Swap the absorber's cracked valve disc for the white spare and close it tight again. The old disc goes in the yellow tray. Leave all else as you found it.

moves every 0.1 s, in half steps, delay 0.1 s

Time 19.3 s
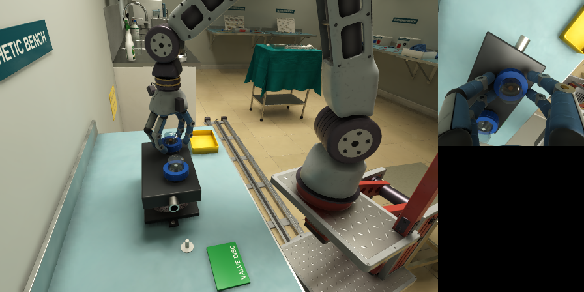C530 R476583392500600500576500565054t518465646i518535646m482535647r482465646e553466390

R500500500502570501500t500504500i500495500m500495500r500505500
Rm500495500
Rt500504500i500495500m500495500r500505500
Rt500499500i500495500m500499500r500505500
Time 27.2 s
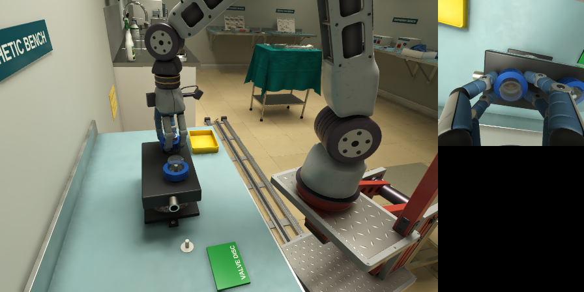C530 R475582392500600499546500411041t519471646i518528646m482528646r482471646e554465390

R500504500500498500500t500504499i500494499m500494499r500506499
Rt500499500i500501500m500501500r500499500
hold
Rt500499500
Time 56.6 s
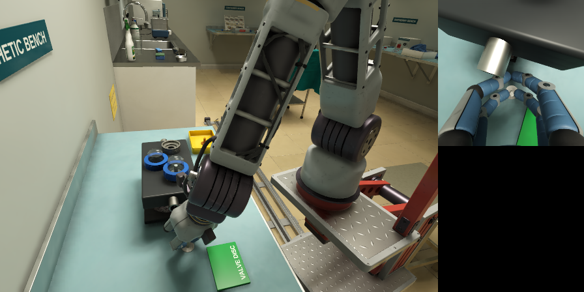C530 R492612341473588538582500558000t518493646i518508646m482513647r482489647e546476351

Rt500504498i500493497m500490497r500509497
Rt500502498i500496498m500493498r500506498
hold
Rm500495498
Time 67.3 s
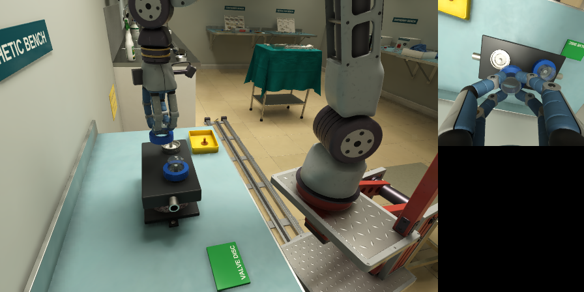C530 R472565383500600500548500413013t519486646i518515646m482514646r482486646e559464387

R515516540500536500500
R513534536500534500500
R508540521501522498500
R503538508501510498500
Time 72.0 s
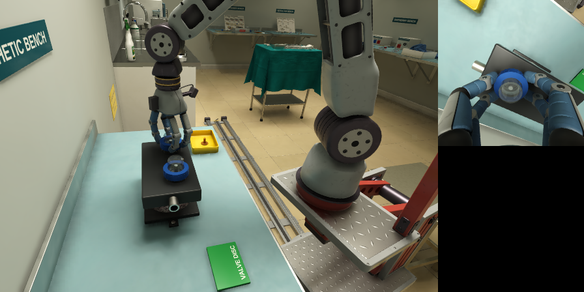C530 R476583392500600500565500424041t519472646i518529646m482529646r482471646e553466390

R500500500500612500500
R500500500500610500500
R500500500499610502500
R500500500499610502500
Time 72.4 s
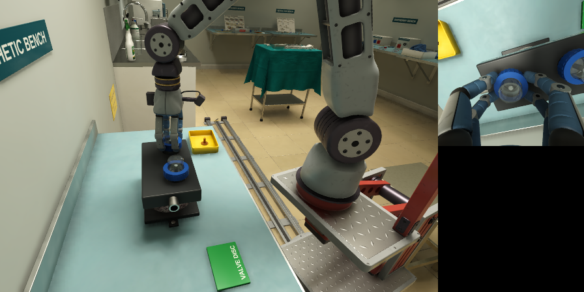C530 R475583392500600500492500400041t519472646i518529646m482529646r482471646e553466390

R500500500499612502500
R500500500500612500500
R500500500500612500500
R500500500500610500500
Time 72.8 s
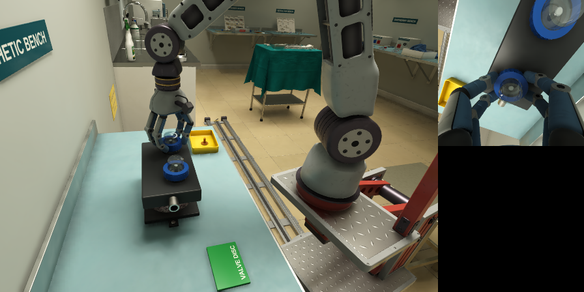C530 R476583392500600500423500436041t519472646i518529646m482529646r482471646e553466390

R500500500499610502500
R500500500499610502500
R500500500500612500500
R500500500500612500500
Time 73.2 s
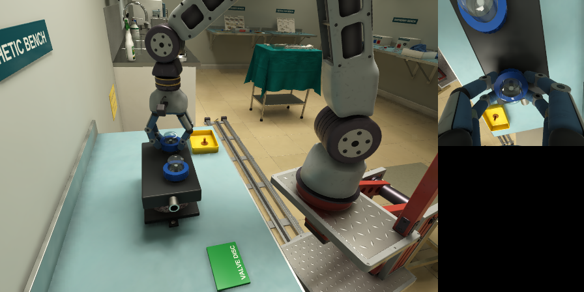C530 R476583392500600500400500510041t519472646i518529646m482529646r482471646e553466390

R500500500502610501500
R500500500502610501500
R500500500500612500500
R500500500499612502500
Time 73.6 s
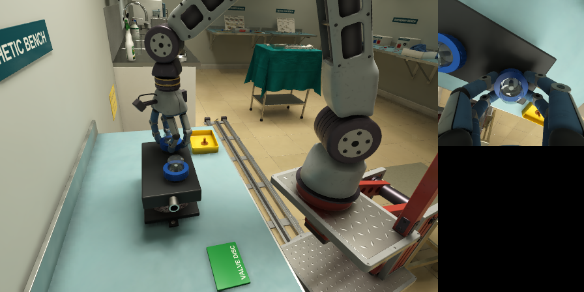C530 R476583392500600500437500578041t519472646i518529646m482529646r482471646e553466390

R500500500501610503500
R500500500502610501500
R500500500500612500500t499511496i500483495m500483495r500517495
R500500500500612500500t500504499i500494499m500494499r500506499
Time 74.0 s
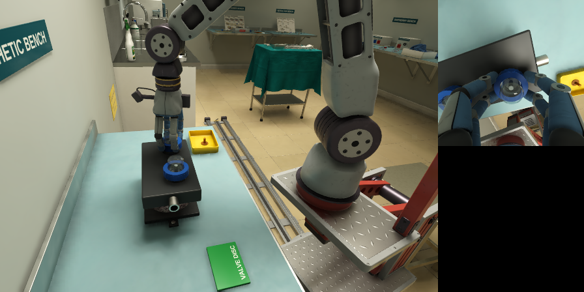C530 R476583392500600500511500599041t519472646i518529646m482529646r482471646e553466390

R500500500500604500500t500499500i500501500m500500501r500499500
R500500500500568500500m500501500
R500500500500528500500
R500500500500508500500t500499500i500501500m500500499r500499500
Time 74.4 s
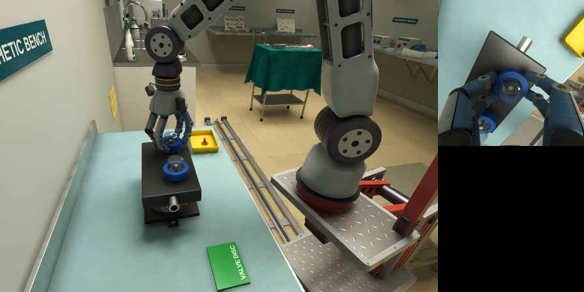C530 R476583392500600500566500576045t519470646i518531646m482531647r482469646e553466390

R500500500500496500500t500497500i500503500m500502500r500498500
R500500500500458500500t500495500i500505500m500505500r500495500
R500500500500418500500m500505500r500495500
R500500500500398500500i500502500m500503500r500497500
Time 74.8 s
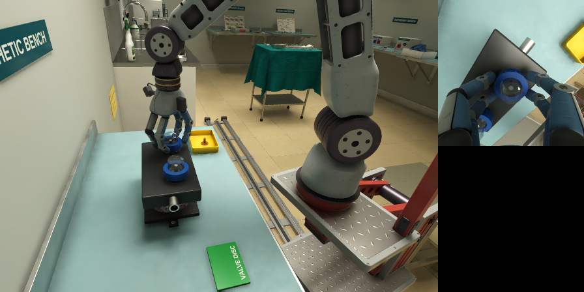C530 R476583392500600500551500586052t519466646i518534646m482534646r482466646e553466390

R500500500500394500500
R500500500500394500500
R500500500500394500500
R500500500500392500500
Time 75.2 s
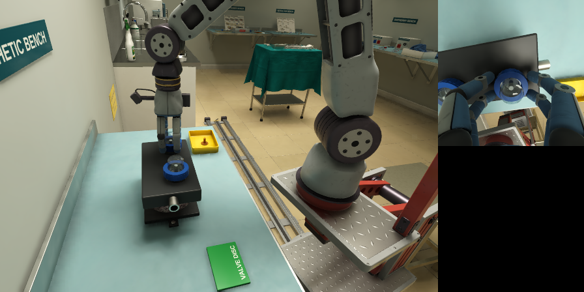C530 R475583392500600500478500598055t519465646i518535646m482535646r482464646e553466390

R500500500501392498500
R500500500501394498500
R500500500500394500500
R500500500500392500500
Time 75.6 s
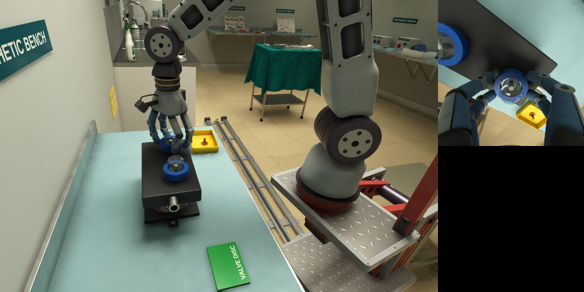C530 R476583392500600500417500555055t519465646i518535646m482535646r482464646e553466390

R500500500500392500500
R500500500500394500500
R500498500500394500500
R500500500500392500500
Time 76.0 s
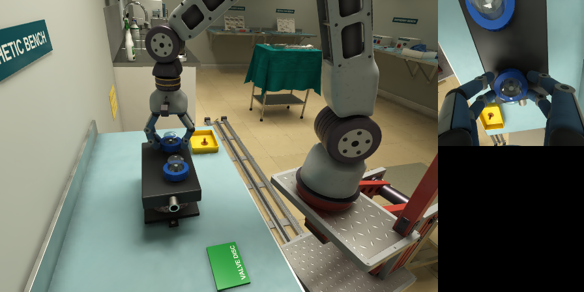C530 R476583392500600500402500482055t519465646i518535646m482535646r482464646e553466390

R500500500501392498500
R500500500501394498500
R500500500500394500500
R500500500500394500500
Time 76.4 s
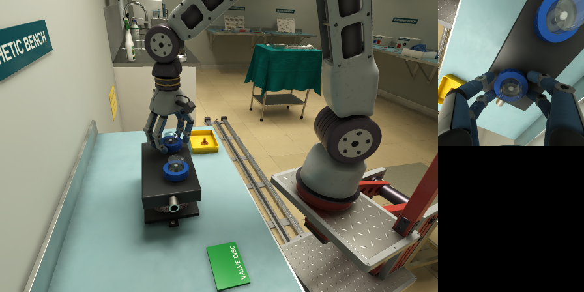C530 R476583392500600500442500418055t519465646i518535646m482535646r482464646e553466390

R500500500500392500500
R500500500500392500500
R500500500500394500500
R500500500500394500500
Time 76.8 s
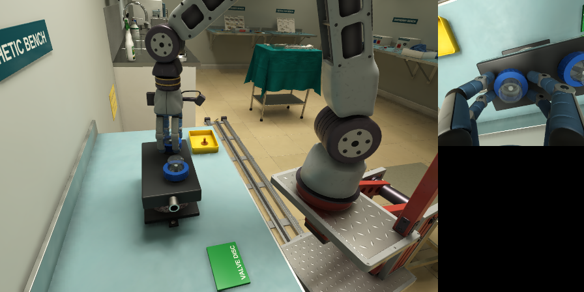C530 R476583392500600500515500401055t519465646i518535646m482535646r482464646e553466390

R500500500501400498500t500501500i500499500m500498500r500501500
R500500500500436500500t500505500i500495500m500495500r500505500
hold
Rt500505500i500495500m500495500r500505500
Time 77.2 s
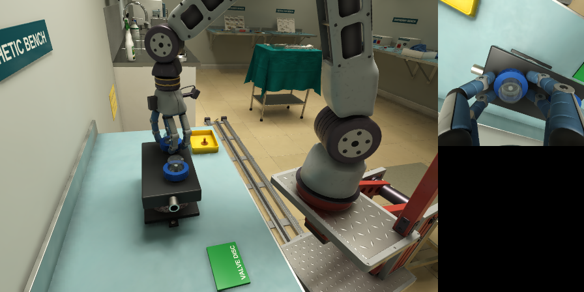C530 R476583392500600499566500425049t519467646i518533646m482533646r482467646e553466390

Rt500505500i500495500m500495500r500505500
Rt499500500i500499500m500499500r500501500
Rt500506499i500490498m500491498r500509498
R500500500500508500500t500513497i500481495m500482495r500518495
R500500500500546500500t500517495i500476493m500476493r500524493
R500500500500588500500
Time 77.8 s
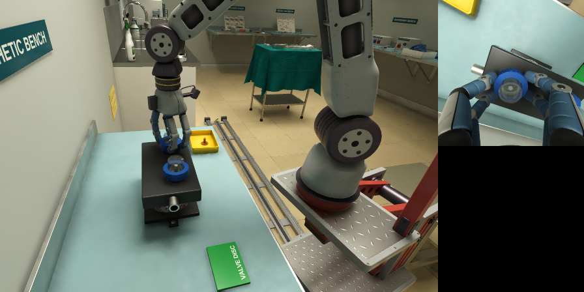C530 R476583392500600499564500423044t519470647i518530646m482529646r482470646e553466390

R500500500500612500500i500477493
R500500500500616500500
R500500500500616500500
R500500500500616500500
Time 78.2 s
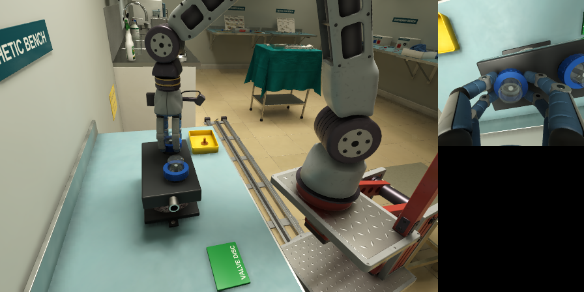C530 R475583392500600500499500400042t519471646i518529646m482529646r482471646e553466390

R500500500500616500500
R500500500500616500500
R500500500500616500500
R500500500500616500500
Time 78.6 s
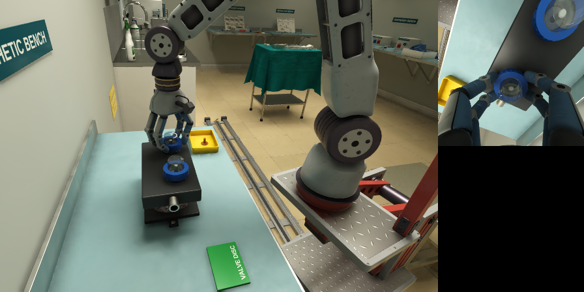C530 R475583393500600500425500433042t519471646i518529646m482529646r482471646e553466390

R500500500499616502500
R500500500499616502500
R500500500500616500500
R500500500500616500500
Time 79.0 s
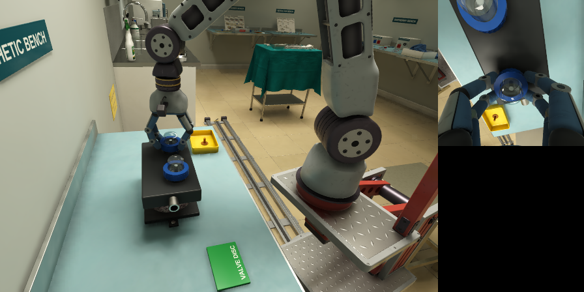C530 R475583393500600500400500510042t519471646i518529646m482529646r482471646e553466390

R500500500500616500500
R500500500500616500500
R500500500500616500500
R500500500502616501500
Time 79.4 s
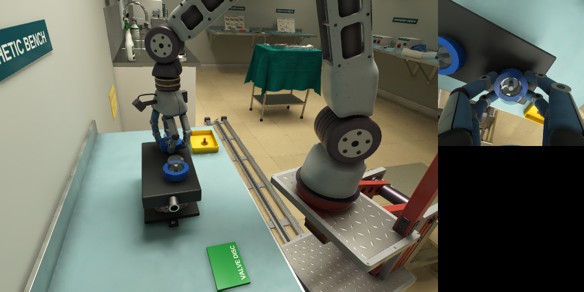C530 R476583393500600500440500580042t519471646i518529646m482529646r482471646e553466390

R500500500501616503500
R500500500499616502500t500512497i500482495m500483495r500517495
R500500500500616500500t500504499i500494499m500494499r500506499
R500500500500610500500t500499500i500501500m500501500r500499500
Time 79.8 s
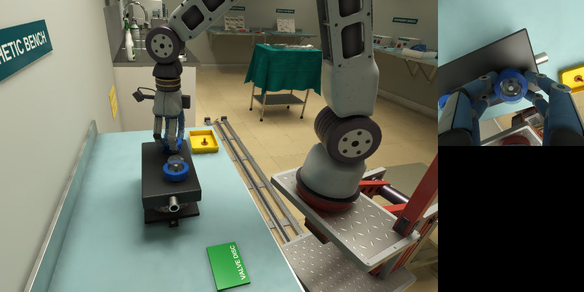C530 R476583392500600500519500598043t519471646i518529646m482529646r482471646e553466390

R500500500500572500500
R500500500500530500500
R500500500500508500500t500499500i500501500m500501500r500499500
R500500500500496500500t500497500i500503500m500502500r500497500
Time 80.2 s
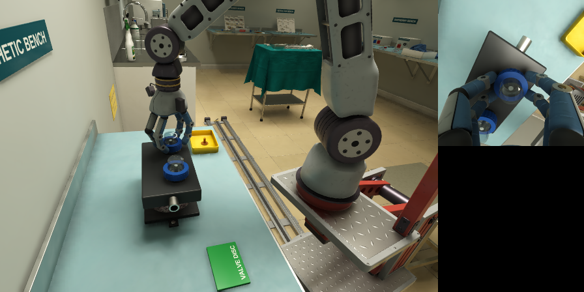C530 R476583392500600500566500575046t519469646i518531647m482531646r482469646e553466390

R500500500500460500500t500496500i500504500m500504500r500496500
R500500500500420500500t500498500i500503500m500503500r500497500
R500500500500396500500r500499500
R500500500500392500500
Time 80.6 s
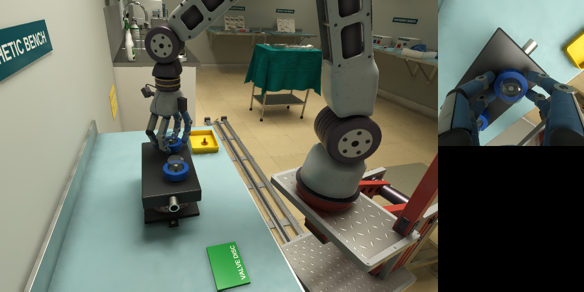C530 R476583392500600500543500590053t519465646i518535647m482534646r482465646e553466390

R500500500500392500500t499499500
R500500500500394500500
R500500500500394500500
R500500500500394500500
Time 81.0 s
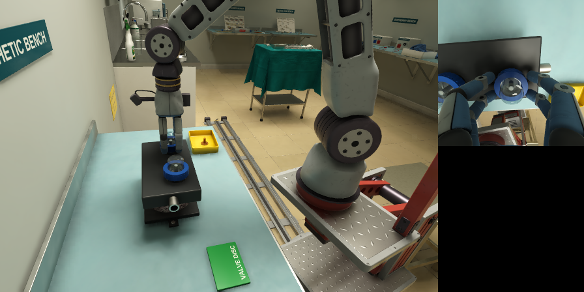C530 R476583392500600500468500595054t518465646i518535647m482534646r482465646e553466390

R500500500501392498500
R500500500501392498500
R500500500500392500500
R500500500500394500500
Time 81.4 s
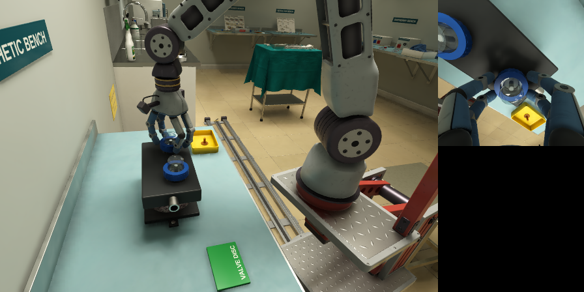C530 R476583392500600500411500546054t518465646i518535647m482534646r482465646e553466390

R500500500500394500500
R500500500500392500500
R500500500500392500500
R500500500500394500500
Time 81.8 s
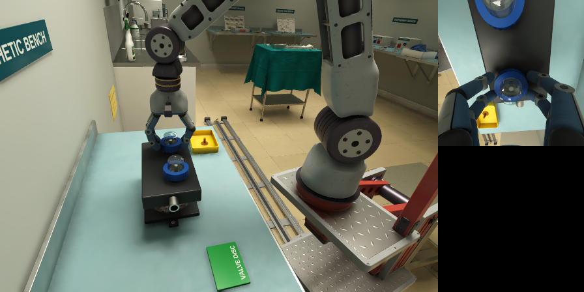C530 R476583392500600500404500472054t518465646i518535647m482534646r482465646e553466390

R500500500501394498500
R500500500501392498500
R500500500500392500500
R500500500500394500500
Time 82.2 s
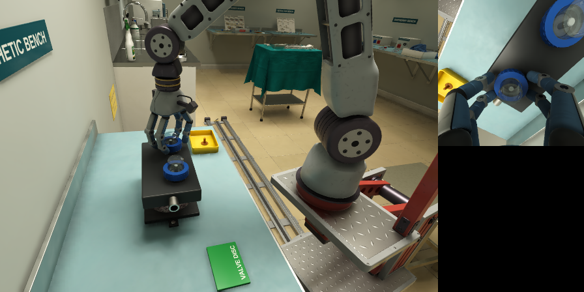C530 R476583392500600500451500413054t518465646i518535647m482534646r482465646e553466390

R500500500500394500500
R500500500500392500500
R500500500500392500500
R500500500500400500500t500502500i500498500m500498500r500501500
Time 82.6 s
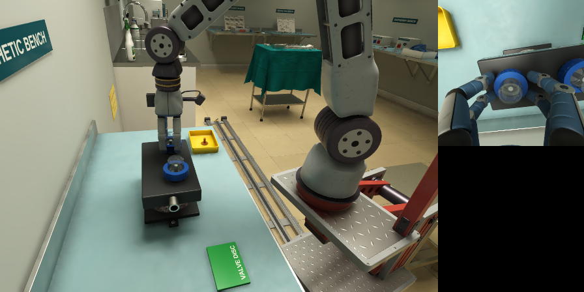C530 R476583392500600500525500403054t518465646i518535647m482534646r482465646e553466390

R500500500500438500500t500505500i500495500m500495500r500505500
hold
Rt500505500i500495500m500495500r500504500
Rt501500500i500495500m500501500r500505500
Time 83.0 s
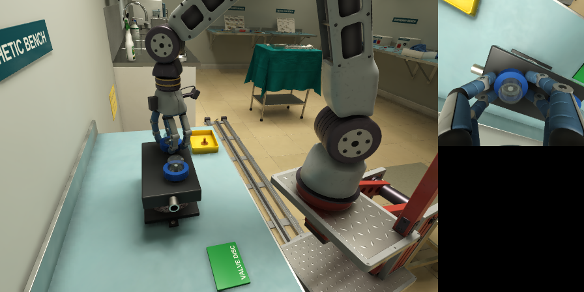C530 R476583392500600499566500425047t518468647i518531647m482531646r482468646e553466390

Rt500503499i500496499m500496499
Rt500509498i500487497m500486497r500513497
R500500500500506500500t500515496i500479494m500477494r500521494
R500500500500546500500t500516496i500476493m500476493r500523493
R500500500500588500500r500523493
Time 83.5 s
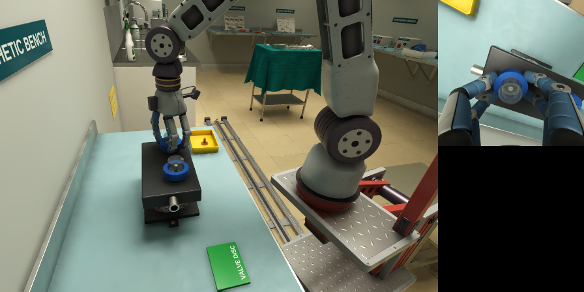C530 R476583392500600499562500422042t519471646i518529646m482529646r482471646e553466390

R500500500500612500500i500478493
R500500500500616500500
R500500500500616500500
R500500500500616500500
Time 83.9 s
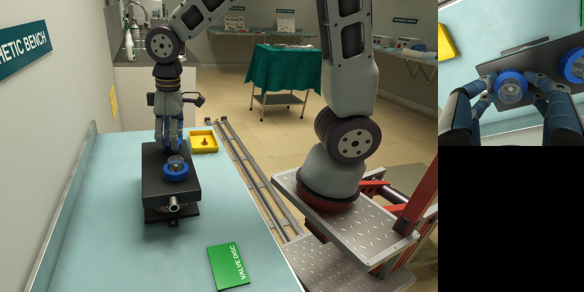C530 R476583392500600500489500401041t519471646i518528646m482529646r482471646e553466390

R500500500500616500500
R500500500500616500500
R500500500500616500500
R500500500499616502500
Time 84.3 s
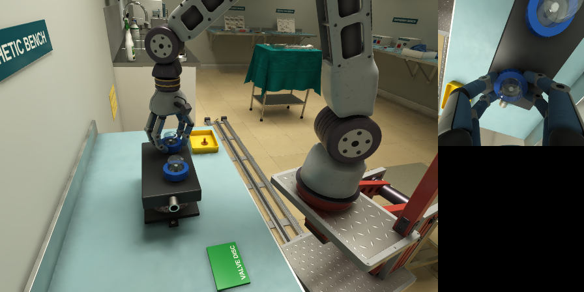C530 R475583392500600500419500441041t519471646i518528646m482529646r482471646e553466390

R500500500499616502500
R500500500500616500500
R500500500500616500500
R500500500500616500500
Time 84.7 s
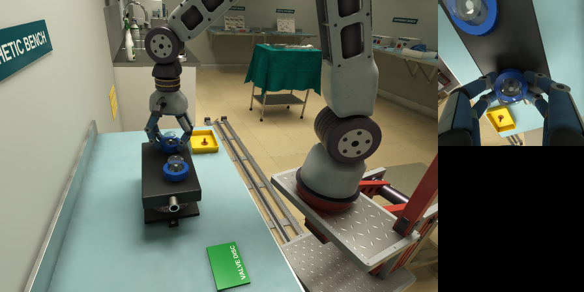C530 R475583392500600500402500520041t519471646i518528646m482529646r482471646e553466390

R500500500499616502500
R500500500499618502500
R500500500500618500500
R500500500500616500500
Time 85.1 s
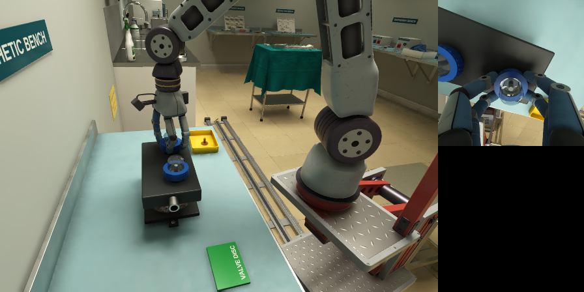C530 R475583393500600500449500586041t519471646i518528646m482529646r482471646e553466390

R500500500502616501500
R500500500502616501500t499511497i501483495m501483495r501517495
R500500500500616500500t500504499i500494499m500494499r500506499
R500500500499608502500t500499500i500501500m500501500r500499500
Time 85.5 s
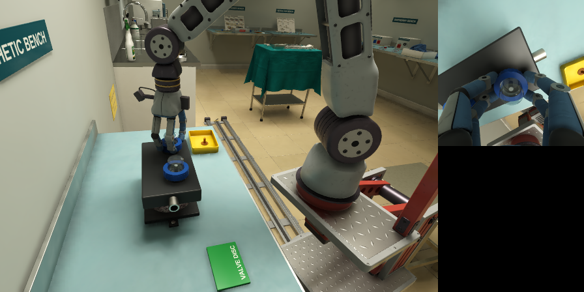C530 R476583393500600500529500596042t519471646i518529646m482529646r482471646e553466390

R500500500500572500500
R500502500500530500500
R500502500500508500500t500499500i500501500m500501500r500499500
R500500500500496500500t500497500i500503500m500502500r500497500
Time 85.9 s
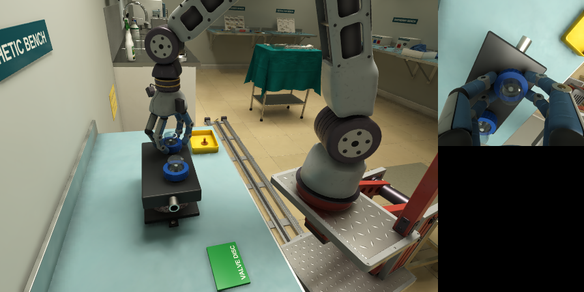C530 R476584393500600500566500575045t519469646i518530647m482531646r482469646e553466390

R500500500500458500500t500496500i500504500m500504500r500496500
R500500500500418500500
R500500500500398500500t500499500
R500500500500394500500
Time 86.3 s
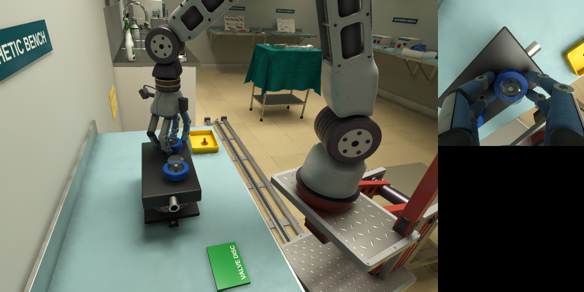C530 R476583393500600500534500594053t519465646i518534647m482534646r482466646e553466390

R500500500500392500500i500501500
R500500500500392500500
R500500500500392500500t500499500
R500500500500394500500
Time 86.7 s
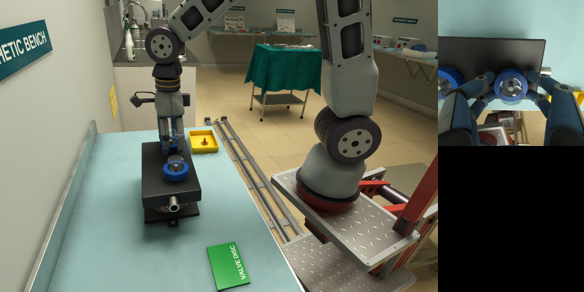C530 R475584393500600500459500591053t519465646i518535646m482535646r482465646e553466390

R500500500500394500500
R500500500500392500500
R500500500500392500500
R500500500500392500500
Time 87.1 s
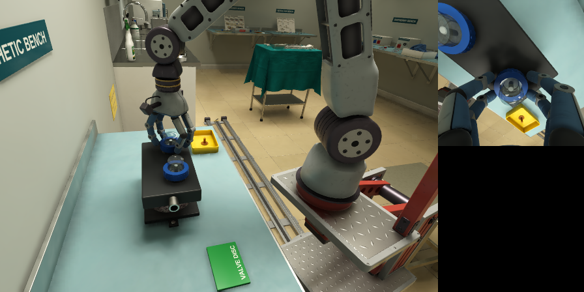C530 R475583393500600500407500537054t519465646i518535646m482535646r482465646e553466390

R500500500501394498500
R500500500503394499500
R500500500500392500500
R500500500500392500500
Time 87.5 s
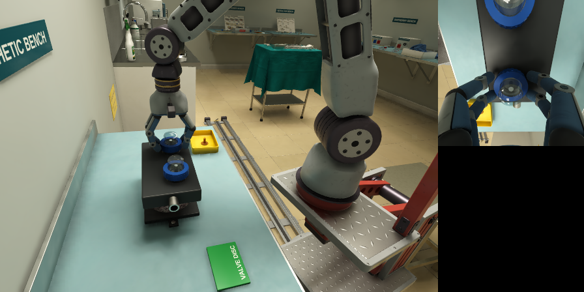C530 R475584393500600500407500462054t519465646i518535646m482535646r482465646e553466390

R500500500500392500500
R500500500500392500500
R500500500500394500500
R500500500501394498500
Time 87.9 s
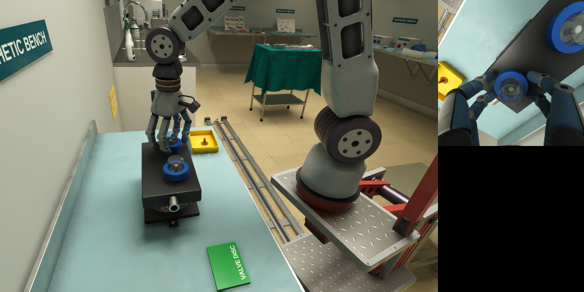C530 R475583393500600500460500408054t519465646i518535646m482535646r482465646e553466390

R500500500501392498500
R500500500500392500500
R500500500500392500500
R500500500500400500500t500501500i500498500m500499500r500501500
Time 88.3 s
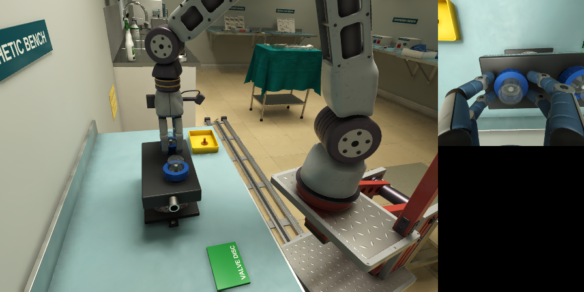C530 R476583393500600500535500406054t519465646i518535646m482535646r482465646e553466390

R500500500500436500500t500505500i500495500m500495500r500505500
hold
Rt500505500i500495500m500495500r500505500
Rt500505500i500499500m500495500r500505500
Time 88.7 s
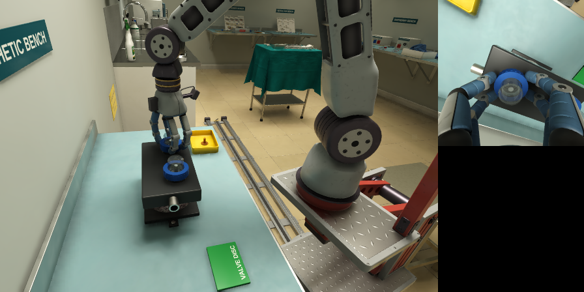C530 R476583393500600500567500426046t519469646i518531647m482531646r482469646e553466390

Rt499500500m500499500r500501500
Rt500505499i500490498m500491498r500509498
R500500500500508500500t500513496i500478494m500479494r500520494
R500500500500544500500t500525491i500464486m500464486r500536486
R500500500500582500500t500535484i500452474m500452474r500548474
R500500500500602500500
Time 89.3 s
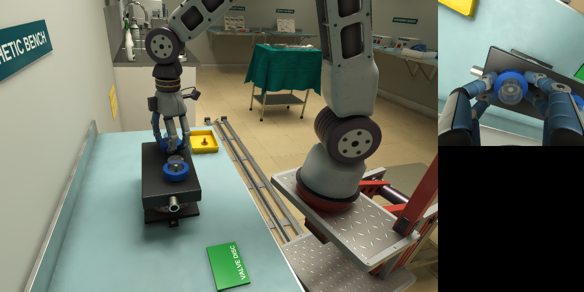C530 R476584393500600500558500418041t519472646i518528646m482529646r482471646e553466390

R500498500500606500500t499533485
R500498500500608500500
R500498500500608500500
R500498500500608500500
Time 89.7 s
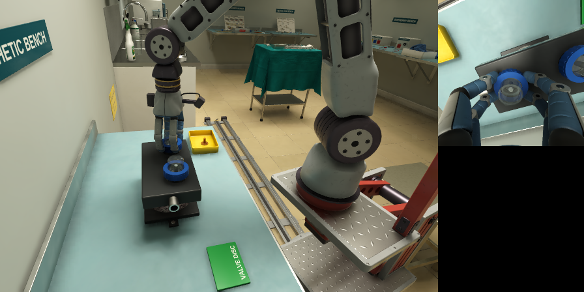C530 R476584393500600500487500401039t520473645i518528646m482528646r482472646e553466390

R500498500500608500500
R500498500500608500500
R500498500500608500500
R500498500502608501500
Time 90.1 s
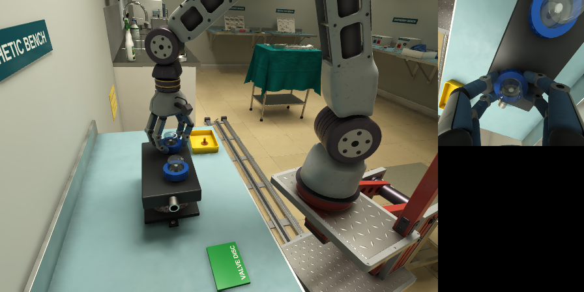C530 R476584393500600500421500438039t520473645i518528646m482528646r482472646e552466390

R500498500502608501500
R500498500499606502500
R500498500499606502500
R500498500500608500500
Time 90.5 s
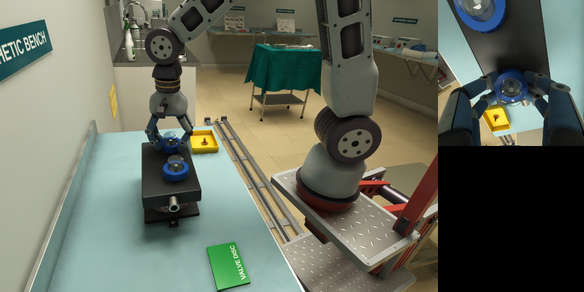C530 R476584392500600500401500510039t520473645i518528646m482528646r482472646e553466390

R500498500500608500500
R500498500500608500500
R500498500499608502500
R500498500500608500500
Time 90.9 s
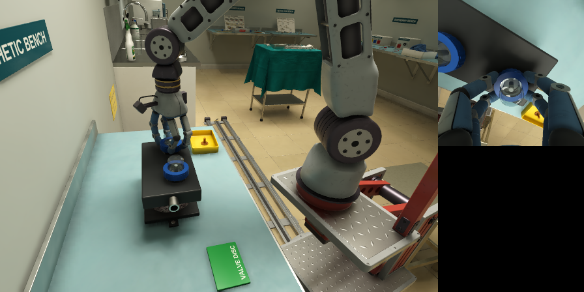C530 R476584392500600500436500576039t520473645i518528646m482528646r482472646e552466390

R500498500500604500500
R500498500500592500500
R500498500502578501500
R500498500502562501500
